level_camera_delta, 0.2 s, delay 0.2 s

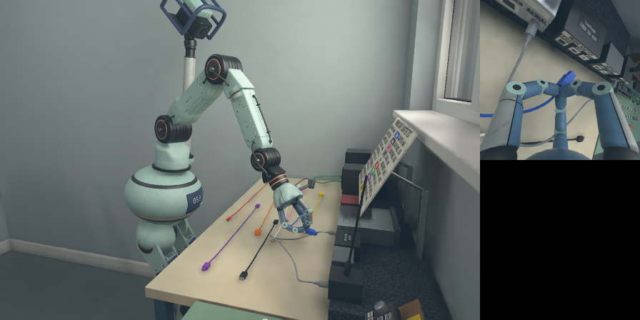R 186 415 909, 43 77 -47, -43 -28 -86, 1, tips 0 -9 133, 6 3 130, -8 6 133. Base. Camera 487, -1 21 98, 100 3 0

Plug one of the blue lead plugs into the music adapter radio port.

R511506496500478498499t500505497i497498498m507495495 B500500500
